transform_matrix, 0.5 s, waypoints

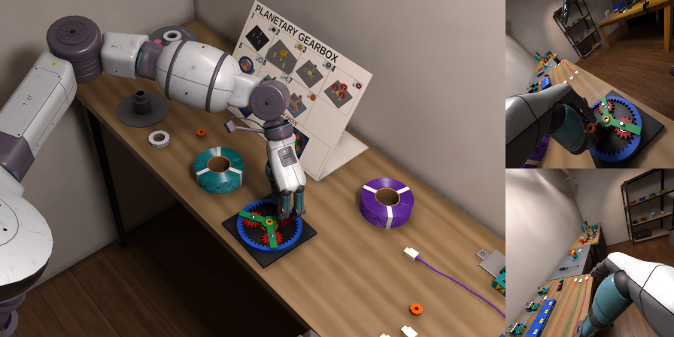R 646 -413 274, 77 14 -62, 16 -99 -2, 119, tips 21 -14 152, 30 130 154, 6 130 155. L 748 189 56, 1 0 -100, -5 100 0, 19, tips 21 -38 153, 34 -78 155, 9 -77 155. Base. Camera 318 -625 1143, 27 63 -72, 92 -39 0
right matrix: 0.615 0.163 0.771 0.646 0.088 -0.987 0.138 -0.413 0.784 -0.017 -0.621 0.274; gripper: 0.119; thumb: 0.021 -0.014 0.152; index: 0.030 0.130 0.154; middle: 0.006 0.130 0.155
left matrix: -0.999 -0.047 0.010 0.748 -0.047 0.999 0.000 0.189 -0.010 0.000 -1.000 0.056; gripper: 0.019; thumb: 0.021 -0.038 0.153; index: 0.034 -0.078 0.155; middle: 0.009 -0.077 0.155
base: 0.000 0.000 0.000

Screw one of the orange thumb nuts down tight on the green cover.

right matrix: 0.615 0.163 0.771 0.647 0.088 -0.986 0.139 -0.412 0.783 -0.018 -0.621 0.274
left matrix: -0.563 0.826 0.004 0.750 0.826 0.563 0.000 0.188 -0.002 0.004 -1.000 0.055; gripper: 0.000; thumb: 0.023 -0.054 0.148; index: 0.032 -0.067 0.152; middle: 0.009 -0.068 0.151
